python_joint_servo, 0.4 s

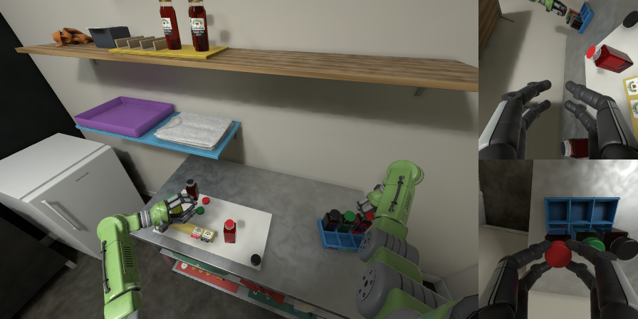R joints 40 48 2 56 49 -132 -74, 529 -575 160, 2 0 -100, 13 99 1, 21, tips 19 -18 145, 18 19 145, -18 18 145, -18 -18 146. L joints 29 -20 61 56 115 -113 -31, 537 170 243, 47 -86 -22, -34 6 -94, 21, tips 18 18 147, 18 -19 147, -18 -20 147, -18 19 147. Torso joints 774. Base. Camera 119 -5 830, 76 -2 -65, -3 -100 0
right.servo_j([0.706, 0.835, 0.037, 0.970, 0.861, -2.307, -1.296])
right.gripper.move(0.021)
right.move_thumb(0.019, -0.018, 0.145)
right.move_index(0.018, 0.019, 0.145)
right.move_middle(-0.018, 0.018, 0.145)
right.move_ring(-0.018, -0.018, 0.146)
left.servo_j([0.510, -0.351, 1.060, 0.982, 1.999, -1.966, -0.543])
left.gripper.move(0.021)
left.move_thumb(0.018, 0.018, 0.147)
left.move_index(0.018, -0.019, 0.147)
left.move_middle(-0.018, -0.020, 0.147)
left.move_ring(-0.018, 0.019, 0.147)
torso.move(0.774)
base.move(0.000, 0.000, 0.000)

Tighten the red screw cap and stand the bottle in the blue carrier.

right.servo_j([0.706, 0.836, 0.004, 0.950, 0.800, -2.216, -1.354])
right.gripper.move(0.007)
right.move_thumb(0.017, 0.001, 0.136)
right.move_index(0.022, -0.010, 0.131)
right.move_middle(-0.014, -0.008, 0.133)
right.move_ring(-0.014, 0.012, 0.131)
left.gripper.move(0.006)
left.move_thumb(0.019, 0.013, 0.146)
left.move_index(0.018, -0.011, 0.145)
left.move_middle(-0.018, -0.012, 0.145)
left.move_ring(-0.018, 0.011, 0.145)
